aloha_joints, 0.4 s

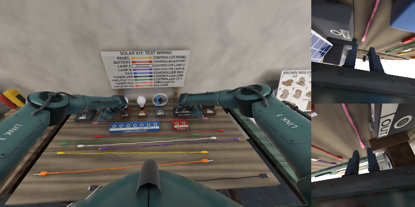R joints 83 20 -124 59 67 -84 -38, 570 -331 48, 7 -70 -71, 100 1 9, 19. L joints 82 17 -124 55 67 -90 -43, 565 331 55, 1 76 -65, -100 2 0, 26. Torso joints 434. Base. Camera 113 -4 569, 75 -3 -67, -5 -100 0
[1.423, 0.295, -2.164, 0.959, 1.163, -1.567, -0.754, 0.24, 1.448, 0.348, -2.166, 1.035, 1.164, -1.470, -0.658, 0.18, 0.434, 0.000, 0.000, 0.000]

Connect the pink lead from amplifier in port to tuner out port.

[1.403, 0.418, -2.146, 1.067, 1.024, -1.483, -0.795, 0.24, 1.401, 0.478, -2.145, 1.138, 0.969, -1.371, -0.480, 0.18, 0.434, 0.000, 0.000, 0.000]
